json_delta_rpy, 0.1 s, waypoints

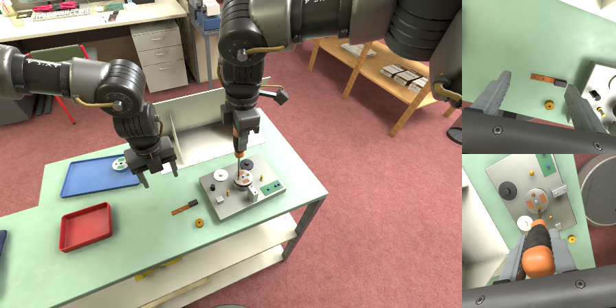R 529 -7 238, 0 0 -100, -95 -31 0, 29. L 483 212 132, 0 0 -100, 49 -87 0, 72. Base. Camera 128 3 649, 65 2 -76, 3 -100 0

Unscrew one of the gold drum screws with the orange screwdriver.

{"right": {"position": {"x": -0.1, "y": -0.1, "z": 0.2}, "rotation": {"roll": 0.0, "pitch": 0.3, "yaw": -16.4}, "grip": 0.00}, "left": {"position": {"x": 0.0, "y": 0.0, "z": 0.2}}, "base": {"forward": 0.1, "left": 0.0, "turn_left": 0.0}}
